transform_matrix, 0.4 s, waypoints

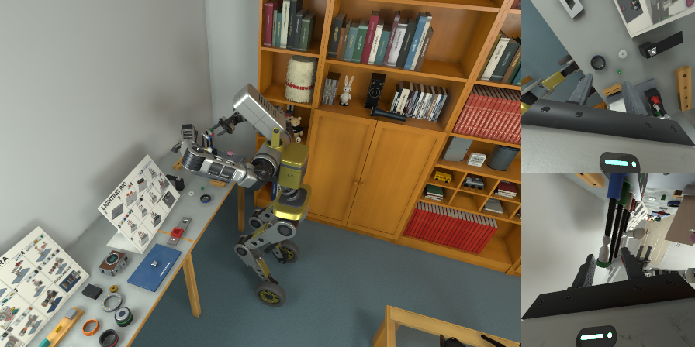R 526 -310 183, 38 92 -12, -87 31 -39, 47. L 440 130 243, 0 0 -100, 76 -65 0, 53. Base. Camera -303 1242 1227, 25 -74 -62, -94 -34 3
right matrix: 0.318 -0.867 0.384 0.526 -0.249 0.314 0.916 -0.310 -0.915 -0.387 -0.116 0.183; gripper: 0.047
left matrix: 0.648 0.761 0.001 0.440 0.761 -0.648 -0.003 0.130 -0.001 0.003 -1.000 0.243; gripper: 0.053
base: 0.000 0.000 0.000

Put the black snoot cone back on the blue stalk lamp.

right matrix: 0.641 -0.676 0.363 0.515 -0.437 0.066 0.897 -0.315 -0.630 -0.734 -0.253 0.177
left matrix: 0.648 0.762 0.001 0.440 0.762 -0.648 -0.003 0.130 -0.001 0.003 -1.000 0.243
